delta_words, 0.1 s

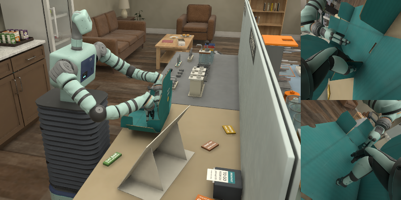R -6 850 1580, 3 100 0, 26 -1 97, 72, tips 16 -6 103, 18 88 105, 4 69 107. L 61 843 1720, 33 94 -9, 26 0 97, 0, tips 12 -33 104, 18 -42 105, 3 -43 104. Base. Camera 878, 0 41 91, 100 1 0

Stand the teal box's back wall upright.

R left 17 up 18 near 10 tipnear 2 tipright 4 open 1t498500502i500496501m500511498 L down 4 tipaway 0t506470484i497523487m501506497 B500500500
